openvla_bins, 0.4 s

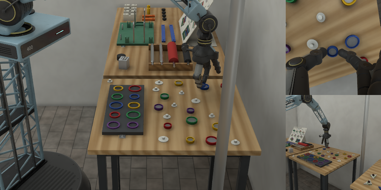R 265 -63 1883, 1 87 49, 51 -43 75, 27, tips 0 -28 176, 30 118 163, 0 22 178, -30 117 163. Camera 934, 0 -87 -49

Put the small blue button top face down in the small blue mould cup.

37 135 115 128 128 128 21 128 128 128 128 130 126 128 128 128 128 128 128
